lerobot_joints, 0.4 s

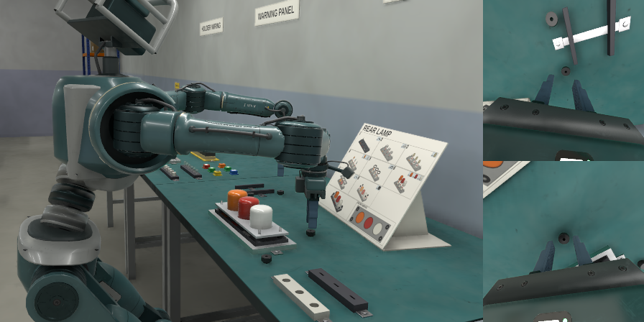R joints 87 33 -95 89 -93 84 -100, 502 -141 41, 0 0 -100, -39 -92 0, 36. L joints 95 29 -103 56 -80 84 -2, 606 248 82, 0 0 -100, 47 88 -1, 37. Torso joints 303. Base. Camera -113 -1164 419, 37 91 -19, 93 -37 2
{"right_j1.pos": 87.1, "right_j2.pos": 32.5, "right_j3.pos": -94.7, "right_j4.pos": 89.1, "right_j5.pos": -92.6, "right_j6.pos": 83.7, "right_j7.pos": -99.9, "right_grip.pos": 33, "left_j1.pos": 95.1, "left_j2.pos": 29.1, "left_j3.pos": -102.7, "left_j4.pos": 56.1, "left_j5.pos": -80.3, "left_j6.pos": 84.0, "left_j7.pos": -1.8, "left_grip.pos": 33, "t1.pos": 302.9, "forward.pos": 0.0, "left.pos": 0.0, "turn_left.pos": 0.0}

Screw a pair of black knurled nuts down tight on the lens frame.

{"right_j1.pos": 87.0, "right_j2.pos": 32.6, "right_j3.pos": -94.7, "right_j4.pos": 89.3, "right_j5.pos": -92.6, "right_j6.pos": 83.7, "right_j7.pos": -99.6, "right_grip.pos": 33, "left_j1.pos": 90.8, "left_j2.pos": 27.8, "left_j3.pos": -103.3, "left_j4.pos": 52.6, "left_j5.pos": -81.2, "left_j6.pos": 80.1, "left_j7.pos": 1.9, "left_grip.pos": 33, "t1.pos": 303.0, "forward.pos": -0.1, "left.pos": 0.0, "turn_left.pos": 0.0}
